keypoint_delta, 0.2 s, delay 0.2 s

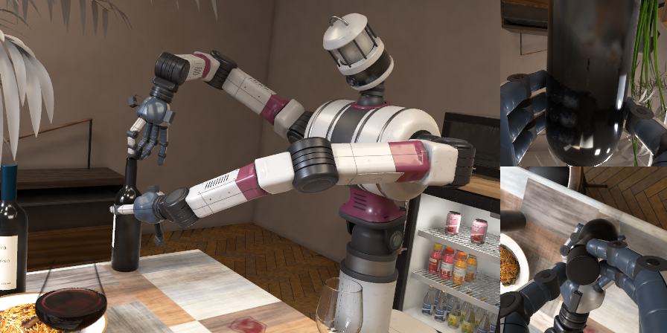R -268 225 1341, -29 95 -15, 42 26 87, 25, tips 0 -22 144, 23 12 146, 0 20 147, -23 79 145. L -280 373 1337, -67 25 70, -72 0 -70, 65, tips 0 43 145, 23 -39 146, 0 -39 146, -23 -38 146. Camera 540, 2 17 99, 99 -10 0

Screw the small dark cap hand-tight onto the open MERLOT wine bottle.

R490500495512508517500498491t500517494i500487495m500485495r500500500 L500500500510500510489500489t500474495i500516498m500517497r500516497
